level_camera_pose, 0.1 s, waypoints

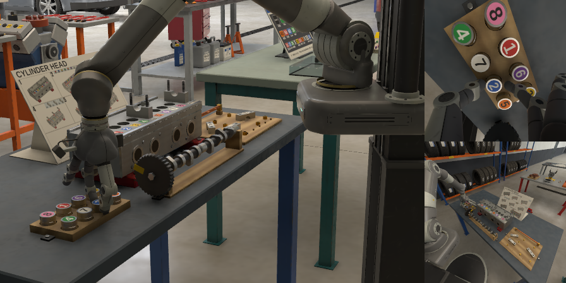R -271 569 1445, -2 100 5, -54 -5 84, 39, tips 0 -33 176, 30 122 160, 0 29 178, -30 123 159. Base. Camera 614, 0 29 96, 100 1 0
R432642611498600505446495584039t500500500i500500500m500500500r500500500 B500500500

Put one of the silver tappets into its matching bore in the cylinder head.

R432642611498600504445495583016t500505500i500503497m500493499r500502498
